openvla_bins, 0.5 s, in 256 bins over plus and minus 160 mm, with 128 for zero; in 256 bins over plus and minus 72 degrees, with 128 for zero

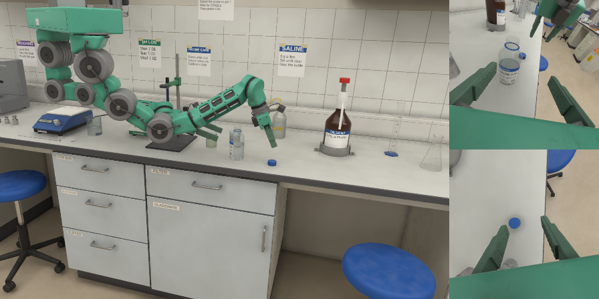R 195 -29 1401, 39 85 36, -2 39 -92, 63. L -31 -66 1474, 93 37 -1, -15 33 -93, 104. Base. Camera 563, 3 -94 -34

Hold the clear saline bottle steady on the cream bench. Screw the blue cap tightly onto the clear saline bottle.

128 128 128 128 128 128 154 128 128 128 128 128 128 255 130 130 132
